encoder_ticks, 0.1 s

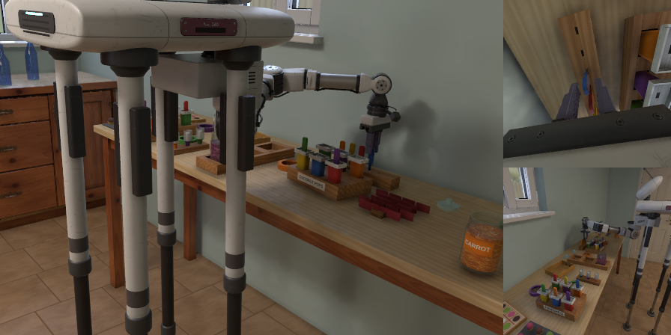R joints -37 101 89 91 79 91 36, 784 -80 974, 0 1 -100, -100 0 0, 26. Torso joints 638. Base. Camera -589 -966 1407, 65 70 -31, 74 -67 4
1623,3195,3063,3079,2950,3087,2463,26,638,0,0,2048

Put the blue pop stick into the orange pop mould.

1623,3181,3077,3085,2965,3072,2460,26,638,0,0,2048
